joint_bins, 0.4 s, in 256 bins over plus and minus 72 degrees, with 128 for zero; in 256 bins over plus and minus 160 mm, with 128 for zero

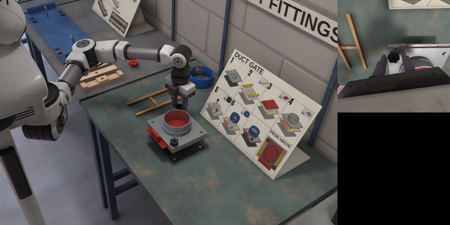R joints -50 93 82 103 85 97 115, 740 -8 103, 0 0 -100, 22 -98 0, 40. Torso joints 625. Base. Camera 88 -928 1030, 42 64 -65, 84 -54 1

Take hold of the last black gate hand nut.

127 131 130 129 126 125 39 92 128 128 128 128
